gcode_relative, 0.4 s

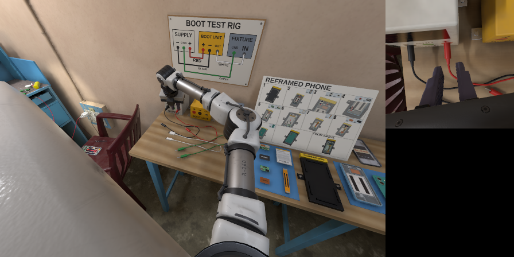R 712 524 88, 32 17 -93, 45 -89 0, 20. Base. Camera 236 50 550, 59 44 -68, 60 -80 0

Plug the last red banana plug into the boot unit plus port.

G91 G1 X-19.6 Y-62.8 Z1.3 A2.7 B-1.8 C30.8 S20.2
